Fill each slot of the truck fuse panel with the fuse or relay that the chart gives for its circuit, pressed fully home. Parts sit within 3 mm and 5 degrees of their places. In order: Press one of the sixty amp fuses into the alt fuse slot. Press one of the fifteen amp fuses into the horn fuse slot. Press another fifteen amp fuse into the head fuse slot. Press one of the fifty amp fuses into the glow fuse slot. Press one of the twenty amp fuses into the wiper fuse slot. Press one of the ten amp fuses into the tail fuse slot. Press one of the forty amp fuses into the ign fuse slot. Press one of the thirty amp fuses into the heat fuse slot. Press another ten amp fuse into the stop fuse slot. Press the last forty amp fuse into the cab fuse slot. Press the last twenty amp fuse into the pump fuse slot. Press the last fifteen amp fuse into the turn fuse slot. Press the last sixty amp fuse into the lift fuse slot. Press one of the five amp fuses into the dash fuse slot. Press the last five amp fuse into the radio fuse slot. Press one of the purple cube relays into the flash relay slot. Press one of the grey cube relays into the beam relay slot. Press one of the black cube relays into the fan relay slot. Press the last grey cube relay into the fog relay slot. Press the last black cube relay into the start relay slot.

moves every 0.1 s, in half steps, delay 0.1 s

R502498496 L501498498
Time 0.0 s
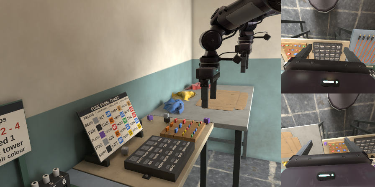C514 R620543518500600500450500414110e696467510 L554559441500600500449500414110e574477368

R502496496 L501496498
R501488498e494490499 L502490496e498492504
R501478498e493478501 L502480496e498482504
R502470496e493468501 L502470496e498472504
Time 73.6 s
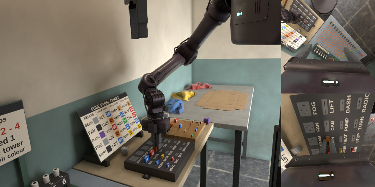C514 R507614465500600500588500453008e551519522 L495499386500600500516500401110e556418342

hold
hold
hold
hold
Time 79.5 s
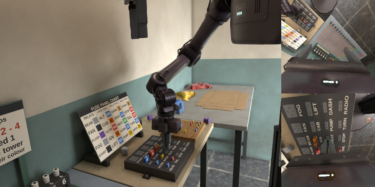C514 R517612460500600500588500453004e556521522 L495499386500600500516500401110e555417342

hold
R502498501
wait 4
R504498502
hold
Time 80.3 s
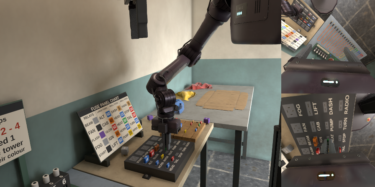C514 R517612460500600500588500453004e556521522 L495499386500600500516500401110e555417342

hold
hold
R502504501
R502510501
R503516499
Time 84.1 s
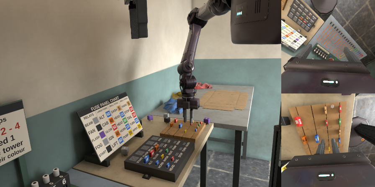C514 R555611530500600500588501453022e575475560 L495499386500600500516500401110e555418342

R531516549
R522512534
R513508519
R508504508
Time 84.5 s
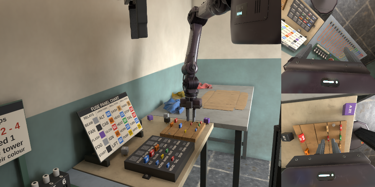C514 R560615540500600500588500453022e576473560 L495499386500600500516500401110e555418342

hold
hold
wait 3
R502498496
hold
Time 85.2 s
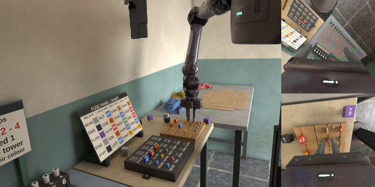C514 R561615541500600500588500453022e576473560 L495499386500600500516500401110e555418342

hold
hold
R501510498
R501520498
R503518499
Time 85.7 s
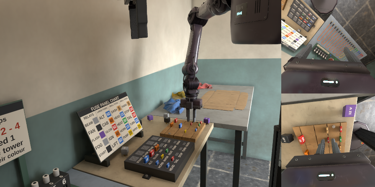C514 R561616541500600500588500453022e576475560 L495499386500600500516500401110e555418342

R503512499500500500478
R501506498
hold
hold
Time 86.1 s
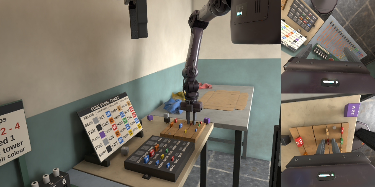C514 R560619541500600500588500453022e577478559 L495499386500600500516500401110e555418342

hold
hold
R503496499
R503480499
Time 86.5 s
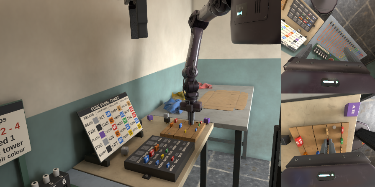C514 R560619541500600500588500453004e577478559 L495499386500600500516500401110e555418342

R502464496
R497460483
R489464466
R476472437
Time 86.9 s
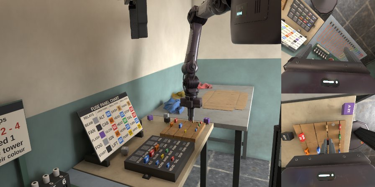C514 R560613538500600500588500453004e575472560 L495499386500600500516500401110e555418342

R466482410
R459492390
R454498381
R452498378e490590474
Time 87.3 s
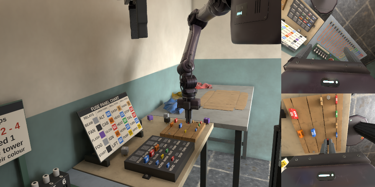C514 R552609518500600500588500453004e575477559 L495499386500600500516500401110e555418342

R452498378
R450498377
R453500379
R453498380
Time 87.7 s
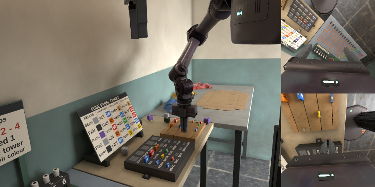C514 R541609491500600500588500453004e572498551 L495499386500600500516500401110e555418342

R455498384
R459500394
R466502408
R473506427
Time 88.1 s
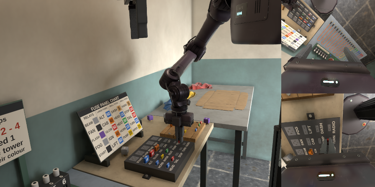C514 R531610466500600500588500453004e565517534 L495499386500600500516500401110e555418342

R481508445
R488508464
R493508477
R498506490
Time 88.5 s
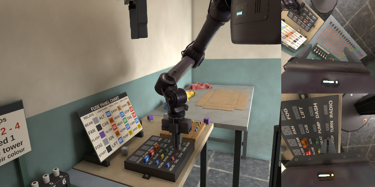C514 R527611455500600500588500453004e560523523 L495499386500600500516500401110e555418342

R501504498
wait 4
R502498501
hold
hold
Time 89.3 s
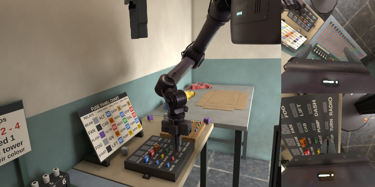C514 R527612455500600500588500453004e560524521 L495499386500600500516500401110e555418342

R504504502
R504510502
R504516502
R502520501
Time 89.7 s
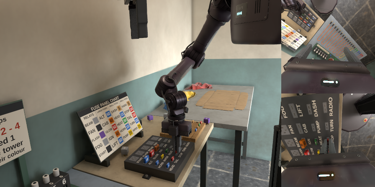C514 R527614455500600500588500453004e560524521 L495499386500600500516500401110e555418342

R505522502
R507524503
hold
R504516502
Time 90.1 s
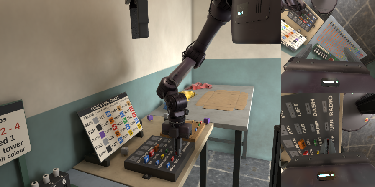C514 R527616455499600500588501453004e560524521 L495499386500600500516500401110e555418342

R504508502
R504500502
R502498501
hold
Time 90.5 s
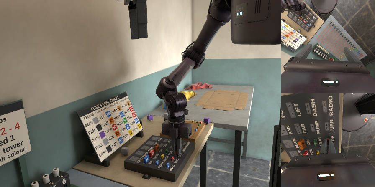C514 R527616455500600500588500453004e560524521 L494500386500600500516500401110e555418342

hold
R502498501500500500512
hold
hold
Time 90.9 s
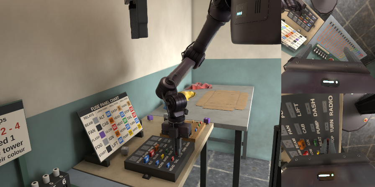C514 R527616455500600500588500453004e560524521 L495499386500600500516500401110e555418342

hold
R502498501502500501506
R503488499
R504478502499500502504
